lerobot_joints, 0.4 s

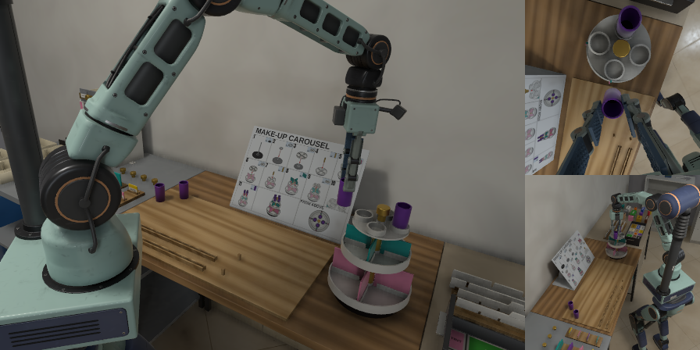R joints -15 31 -2 81 1 69 29, 564 129 298, 0 0 -100, -28 -96 1, 32. Torso joints 368. Base. Camera 159 -562 639, 25 88 -40, 97 -26 5
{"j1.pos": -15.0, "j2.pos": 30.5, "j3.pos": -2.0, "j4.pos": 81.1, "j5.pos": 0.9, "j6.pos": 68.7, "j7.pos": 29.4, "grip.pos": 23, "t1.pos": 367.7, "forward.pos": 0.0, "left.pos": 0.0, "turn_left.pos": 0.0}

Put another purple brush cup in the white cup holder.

{"j1.pos": -11.7, "j2.pos": 35.4, "j3.pos": -2.6, "j4.pos": 72.3, "j5.pos": 1.3, "j6.pos": 71.8, "j7.pos": 26.1, "grip.pos": 0, "t1.pos": 367.7, "forward.pos": 0.0, "left.pos": 0.0, "turn_left.pos": 0.0}
